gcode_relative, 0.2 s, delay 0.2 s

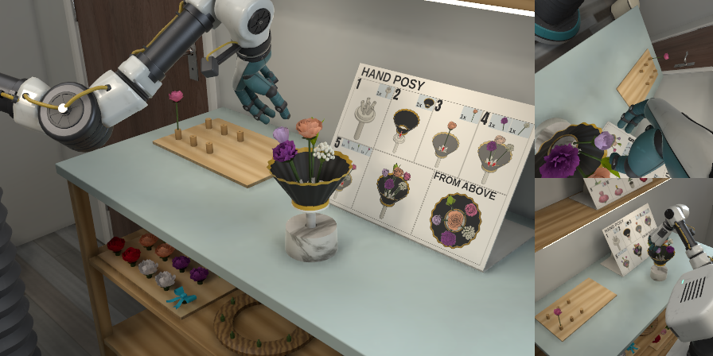R 470 -600 259, 43 -35 -84, 14 94 -32, 39, tips 15 20 124, 24 73 126, 6 74 125, -10 40 66, -22 39 59. Base. Camera -350 -1436 702, 62 65 -44, 71 -70 -5

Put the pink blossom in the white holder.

G91 G1 X31.5 Y35.9 Z-7.8 A0.9 B-1.0 C0.8 S38.7
